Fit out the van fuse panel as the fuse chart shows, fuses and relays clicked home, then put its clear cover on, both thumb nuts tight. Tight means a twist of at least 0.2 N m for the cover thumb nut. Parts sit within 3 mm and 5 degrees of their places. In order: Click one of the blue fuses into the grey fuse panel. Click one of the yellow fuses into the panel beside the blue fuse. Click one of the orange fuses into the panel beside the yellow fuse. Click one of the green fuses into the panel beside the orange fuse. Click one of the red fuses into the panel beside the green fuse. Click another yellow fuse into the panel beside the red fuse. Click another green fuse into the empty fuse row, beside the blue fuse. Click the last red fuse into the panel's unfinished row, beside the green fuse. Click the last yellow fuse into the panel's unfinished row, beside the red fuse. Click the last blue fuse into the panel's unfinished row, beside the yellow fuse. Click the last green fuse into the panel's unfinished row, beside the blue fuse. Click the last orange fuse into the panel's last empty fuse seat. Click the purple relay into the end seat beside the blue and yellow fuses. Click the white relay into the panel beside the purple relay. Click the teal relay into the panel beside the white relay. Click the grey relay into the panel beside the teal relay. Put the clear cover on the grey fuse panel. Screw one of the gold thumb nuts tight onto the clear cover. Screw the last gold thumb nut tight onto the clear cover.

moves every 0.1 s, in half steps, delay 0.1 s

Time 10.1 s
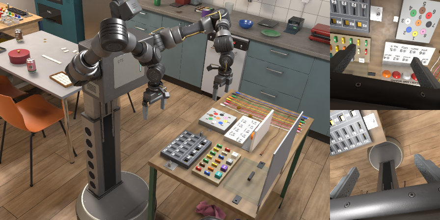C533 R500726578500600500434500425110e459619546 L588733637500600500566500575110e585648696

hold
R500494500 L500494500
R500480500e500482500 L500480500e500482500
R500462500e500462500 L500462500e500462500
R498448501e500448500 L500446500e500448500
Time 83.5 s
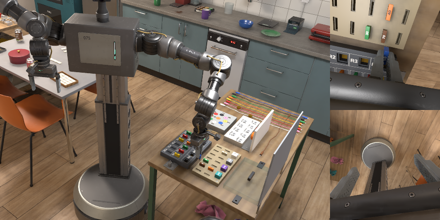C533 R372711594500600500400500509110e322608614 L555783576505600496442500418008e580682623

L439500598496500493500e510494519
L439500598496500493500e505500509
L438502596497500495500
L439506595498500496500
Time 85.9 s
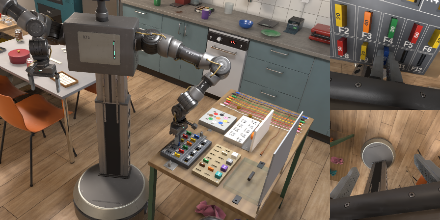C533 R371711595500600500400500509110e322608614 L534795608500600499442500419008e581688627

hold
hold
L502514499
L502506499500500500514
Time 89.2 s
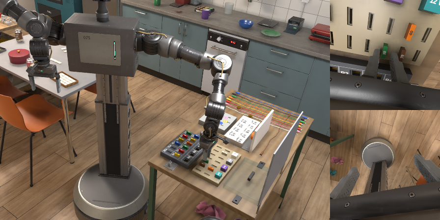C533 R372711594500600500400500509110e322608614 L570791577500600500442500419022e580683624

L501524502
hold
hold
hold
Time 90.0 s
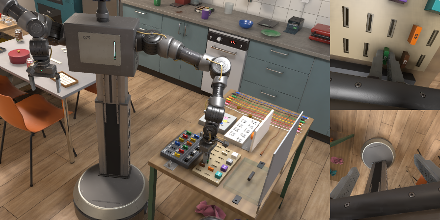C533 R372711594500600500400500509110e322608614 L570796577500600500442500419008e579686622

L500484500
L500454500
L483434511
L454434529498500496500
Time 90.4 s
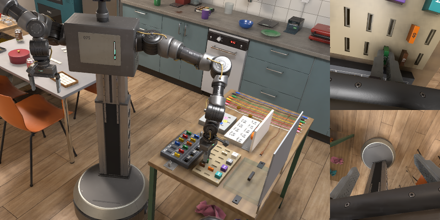C533 R372711594500600500400500509110e322608614 L570791577500600500442500419008e581683625

L423452547496500493500
L405474555495500491500
L396492559495500491500
L393500559494500492500e486514473
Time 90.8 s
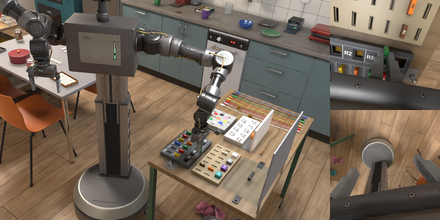C533 R372711594500600500400500509110e322608614 L555783585505600497442500419008e582681628

L392502561493500490500e478520455
L394504560494500492500e464530435
L408514553496500493500e460540428
L435534539e460544442
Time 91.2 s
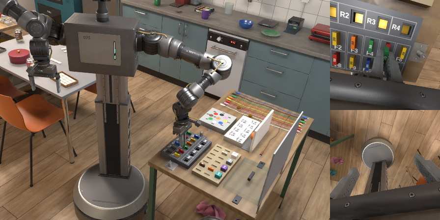C533 R372711594500600500400500509110e322608614 L537783595510599493442500419008e579684621

L462538522
L485526510
hold
hold
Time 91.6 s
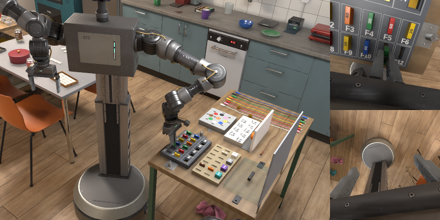C533 R372711594500600500400500509110e322608614 L528789600512599492442501419008e573691613

hold
hold
hold
L501498497
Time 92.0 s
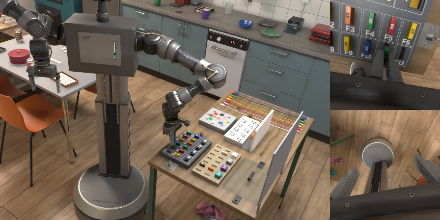C533 R372711594500600500400500509110e322608614 L528789601512599492442501419008e573691613

hold
hold
hold
hold
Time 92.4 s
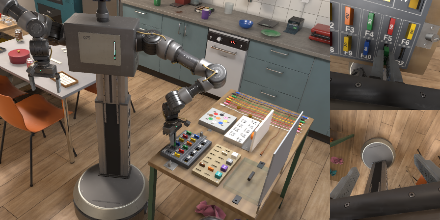C533 R372711594500600500400500509110e322608614 L528789600512599492442501419008e573691613

L497512499498500501500
L497524499
L496522502500500504500
L496510502504500507500
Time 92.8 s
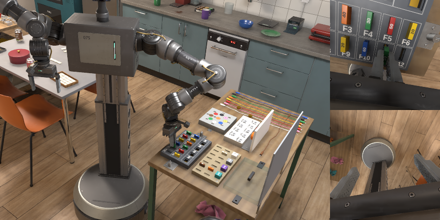C533 R372711594500600500400500509110e322608614 L528792600511599492442500419008e573692613

L500506500510500515500
L502510499516500521500
L503518496511500517500
L502526499
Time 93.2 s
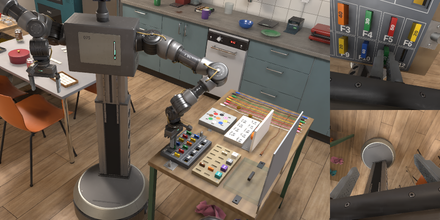C533 R372711594500600500400500509110e322608614 L528794600500600500442500419008e576690618

L502528499
L499534498500500500500
hold
L500534500
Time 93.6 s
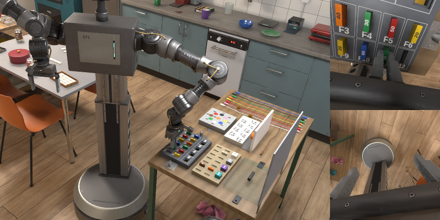C533 R371711595500600500400500509110e322608614 L528795600500600500442500419008e576691618

hold
hold
L500514500
L500506500500500500514
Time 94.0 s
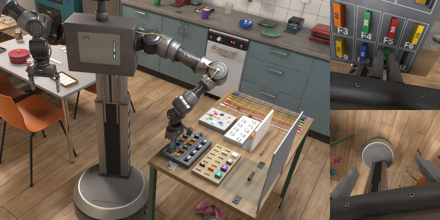C533 R371711595500600500400500509110e322608614 L528795600500600499442500419008e576691618

L500504500
hold
hold
L498494501
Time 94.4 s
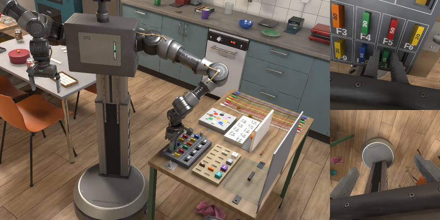C533 R372711594500600500400500509110e322608614 L528796600500600500442500419022e576691618

L502472499
L509450491
L536452470
L564470446
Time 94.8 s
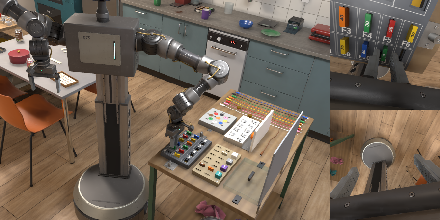C533 R372711594500600500400500509110e322608614 L530788598500600499442500419022e578687620

L585486430
L590494426
L590500426
L588500427e497490490
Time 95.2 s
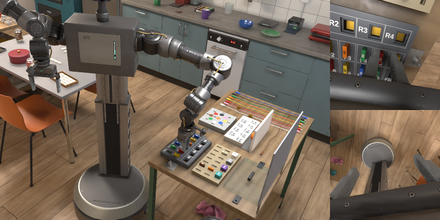C533 R372711594500600500400500509110e322608614 L547787584500600500442500419022e580684623

L587500425e492492481
L589498424
L590502426
L584504428
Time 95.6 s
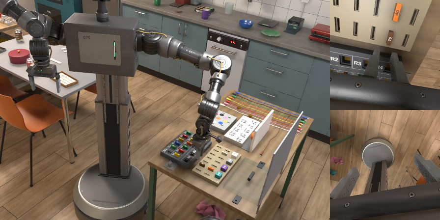C533 R372711594500600500400500509110e322608614 L564787570500600500442500419022e578683619

L568516444
L545526461
L524524481
hold
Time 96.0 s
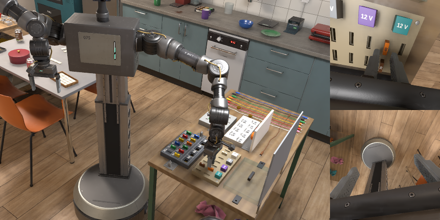C533 R372711594500600500400500509110e322608614 L575791562499600500442499419022e574686613

hold
L499500503
hold
hold
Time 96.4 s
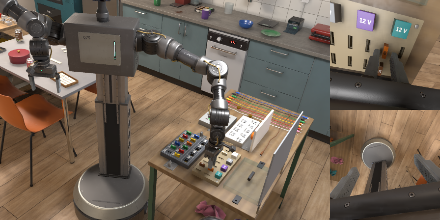C533 R372711594500600500400500509110e322608614 L575791562500600499442500419022e574686612

hold
hold
L501500502
hold
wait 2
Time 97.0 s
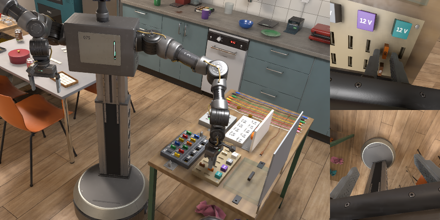C533 R372711594500600500400500509110e322608614 L575791562500600499442500419022e574686613

L497514499501500502500
L497526499
L497530499
L499524498
L500514500
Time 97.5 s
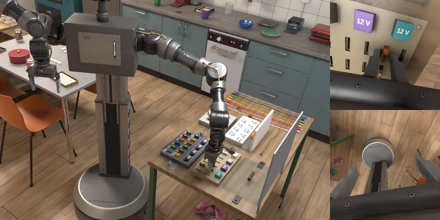C533 R372711594500600500400500509110e322608614 L575795562499600500442499419022e573689611

hold
hold
L498500501502500499478
hold
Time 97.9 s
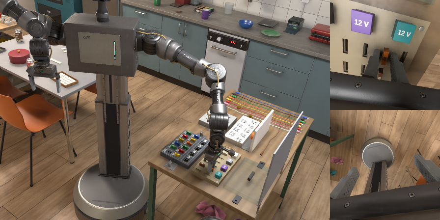C533 R372711594500600500400500509110e322608614 L575796562499600500442500419022e572690611

hold
hold
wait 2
L500494500
L500474500
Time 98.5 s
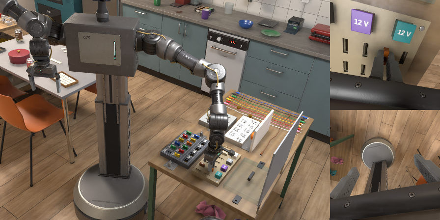C533 R372711594500600500400500509110e322608614 L575796562500600501442500419008e572690610

L496450502
L480434513
L458436527499500498500
L432456543496500497500
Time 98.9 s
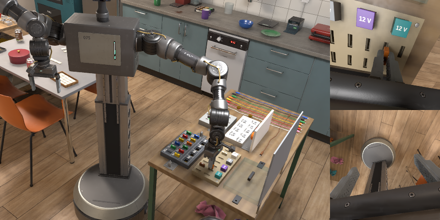C533 R372711594500600500400500509110e322608614 L573789562500600500442500419008e575685613

L416480551495500496500
L407496556495500494500e509494518
L405500555496500493500e501500502
L406500554496500493500e495504491
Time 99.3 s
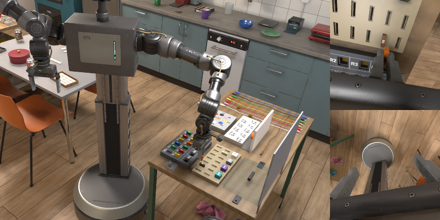C533 R372711594500600500400500509110e322608614 L556783572504600497442500419008e579682620

L407500556495500494500e490512485
L407498556495500494500e484514474
L407500556495500494500e474518459
L407504556497500495500
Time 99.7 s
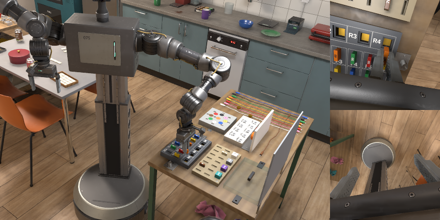C533 R372711594500600500400500509110e322608614 L538783583509599493442500418008e576685615

L412508551498500496500
L434524537
L460536523
L483532511
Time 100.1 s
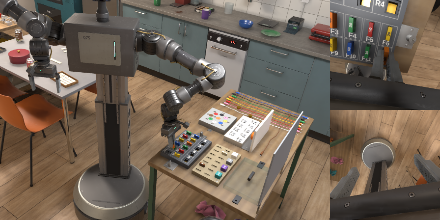C533 R372711594500600500400500509110e322608614 L524785591511599492442500419008e570689607

hold
hold
hold
hold
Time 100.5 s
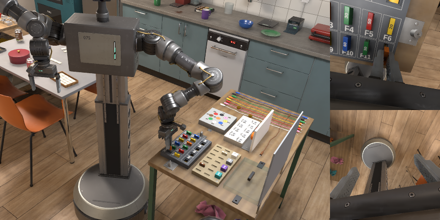C533 R372711594500600500400500509110e322608614 L522789592511599492442500418008e568692605

hold
hold
hold
L500498500
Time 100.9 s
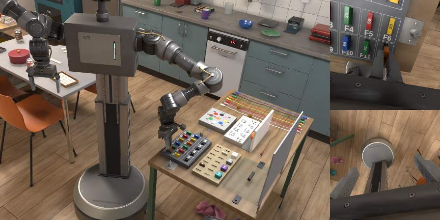C533 R372711594500600500400500509110e322608614 L522789592511599492442500418008e568692606

hold
hold
hold
L500514500499500498500
L500524500499498498500
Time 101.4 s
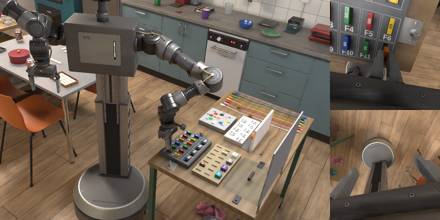C533 R372711594500600500400500509110e322608614 L522789592511599492442500418008e568692605

L497522504500498500500
L497510504503500505500
L501508502510500515500
L504510498516500521500
